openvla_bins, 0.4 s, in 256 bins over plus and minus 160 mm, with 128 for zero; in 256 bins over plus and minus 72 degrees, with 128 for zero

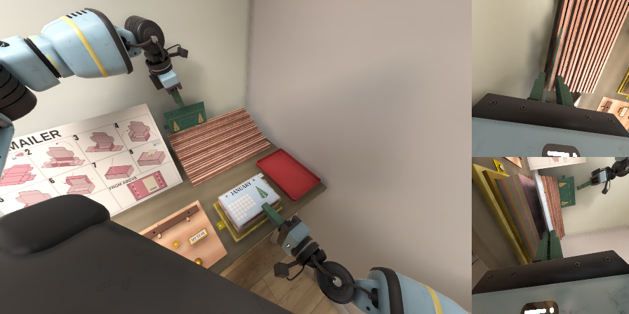R 90 152 466, -57 -55 61, -5 -72 -70, 3. L -209 -204 577, 10 50 86, 55 69 -47, 22. Base. Head 22 47. Camera 516, 0 -68 -73

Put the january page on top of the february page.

128 129 129 126 129 127 0 128 133 134 128 128 128 50 128 128 128 128 128
